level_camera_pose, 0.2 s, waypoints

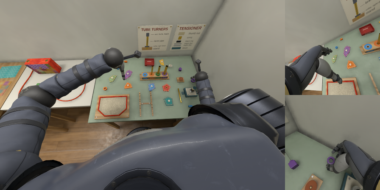R 436 644 471, -11 89 45, 98 1 22, 28, tips 15 17 124, 15 77 125, 6 44 74, -10 40 66, -21 39 59. L -130 463 389, 0 100 0, 34 0 -94, 96, tips 15 12 123, 21 -106 124, 4 -106 125, -13 -107 122, -28 -104 102. Base. Camera 1499, 0 90 43, 100 0 0
R609661368489589545598501522028t500500500i500500500m500500500r500500500l500500500 L467616347500600500534500406096t500500500i500500500m500500500r500500500l500500500 B500500500

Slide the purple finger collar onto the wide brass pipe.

R610663367492590542598500519028
